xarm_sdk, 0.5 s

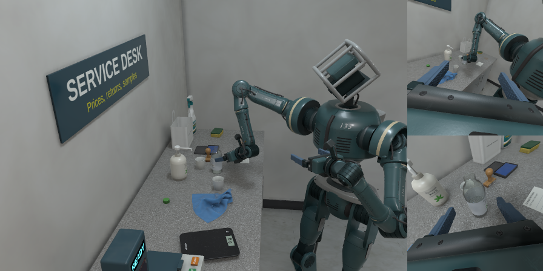R 304 -507 113, 12 -88 -45, -99 -13 0, 92. L 379 85 372, -23 -97 -10, -97 23 -4, 110. Camera 1342 832 958, -52 -76 -39, -82 58 -4
right.set_servo_cartesian([304.1, -506.7, 113.3, -179.5, -63.2, -83.0])
right.set_gripper_position(711)
left.set_servo_cartesian([378.5, 85.1, 372.0, -159.6, -83.6, -123.6])
left.set_gripper_position(850)

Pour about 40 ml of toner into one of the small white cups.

right.set_servo_cartesian([312.7, -573.7, 88.3, -179.3, -64.0, -83.1])
right.set_gripper_position(585)
left.set_servo_cartesian([378.5, 84.9, 372.1, -159.6, -83.6, -123.6])
